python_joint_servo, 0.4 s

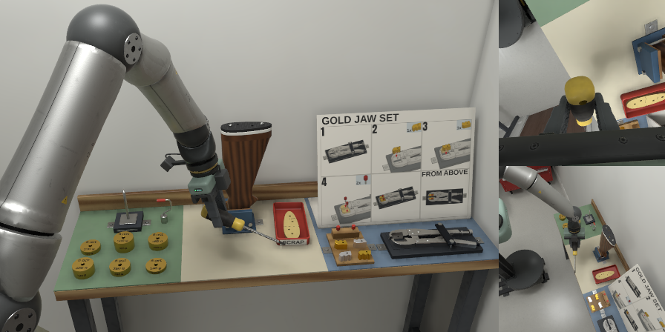R joints 36 39 9 103 -30 41 104, 476 -302 148, -9 -22 -97, 94 -34 -1, 33. Torso joints 576. Camera -435 -286 821, 86 -8 -51, -10 -100 -1
arm.servo_j([0.626, 0.673, 0.159, 1.796, -0.531, 0.717, 1.824])
arm.gripper.move(0.033)
torso.move(0.576)

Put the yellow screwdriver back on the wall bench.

arm.servo_j([0.243, 0.864, -0.214, 1.915, -1.016, 0.371, 2.200])
arm.gripper.move(0.000)
